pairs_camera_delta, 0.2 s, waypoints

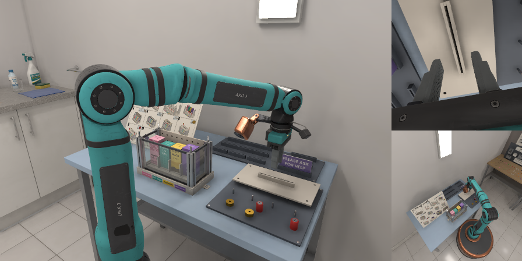R 284 110 930, 0 93 38, -57 31 -76, 40. Base. Camera 1377, -1 -93 -37

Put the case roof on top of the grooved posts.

position x=+5 y=+19 z=+6 rotation rx=-0.2 ry=+0.3 rz=-0.7 | base forward=+1 left=+1 turn_left=+0.0
